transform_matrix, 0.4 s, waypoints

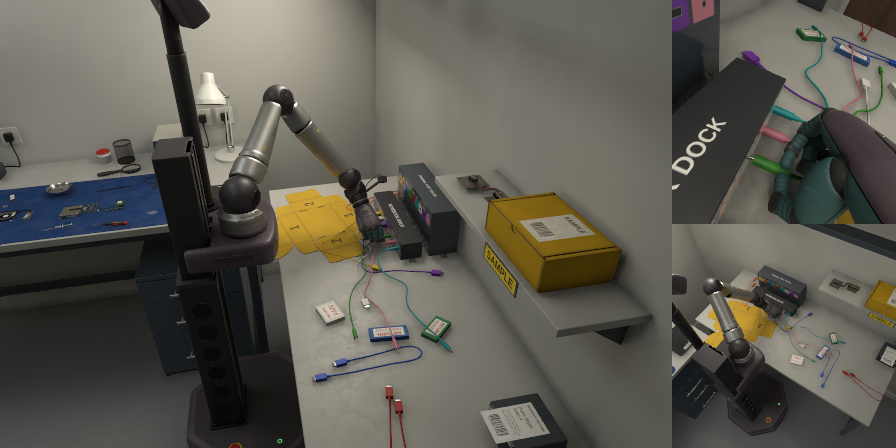R 504 80 869, 33 -4 -94, 1 -100 5, 0, tips 17 34 106, 19 53 108, 6 43 74, -10 40 66, -21 39 60. Base. Camera 145 -1291 1819, 13 84 -53, 98 -17 -4
matrix: 0.945 0.007 0.327 0.504 0.022 -0.999 -0.042 0.080 0.326 0.047 -0.944 0.869; gripper: 0.000; thumb: 0.017 0.034 0.106; index: 0.019 0.053 0.108; middle: 0.006 0.043 0.074; ring: -0.010 0.040 0.066; little: -0.021 0.039 0.060
base: 0.000 0.000 0.000

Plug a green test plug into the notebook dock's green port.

matrix: 0.945 0.008 0.327 0.508 0.022 -0.999 -0.042 0.081 0.326 0.047 -0.944 0.869; thumb: 0.019 0.053 0.096; index: 0.022 0.039 0.098; middle: 0.006 0.043 0.069; ring: -0.010 0.040 0.061; little: -0.020 0.039 0.057
